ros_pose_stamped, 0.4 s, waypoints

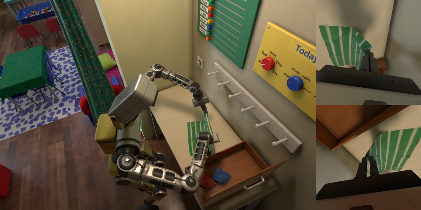R 526 20 138, 36 33 -87, -93 2 -38, 10. L 530 275 137, 34 -35 -87, 93 -2 37, 2. Base. Camera 288 -614 1284, -7 66 -75, 99 -4 -12
right_pose: {position: {x: 0.5256, y: 0.0204, z: 0.1377}, orientation: {x: -0.700, y: 0.667, z: -0.016, w: 0.254}}
right_gripper: {position: 0.0098}
left_pose: {position: {x: 0.5304, y: 0.2747, z: 0.1371}, orientation: {x: 0.715, y: 0.652, z: 0.009, w: 0.254}}
left_gripper: {position: 0.0020}
base: {forward: 0.0000, left: 0.0000, turn_left: 0.000}

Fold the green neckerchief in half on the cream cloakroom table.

right_pose: {position: {x: 0.5496, y: 0.0197, z: 0.1113}, orientation: {x: -0.700, y: 0.671, z: -0.003, w: 0.244}}
right_gripper: {position: 0.0056}
left_pose: {position: {x: 0.5547, y: 0.2731, z: 0.1110}, orientation: {x: 0.715, y: 0.656, z: 0.000, w: 0.242}}
left_gripper: {position: 0.0000}
base: {forward: -0.0001, left: 0.0000, turn_left: 0.000}
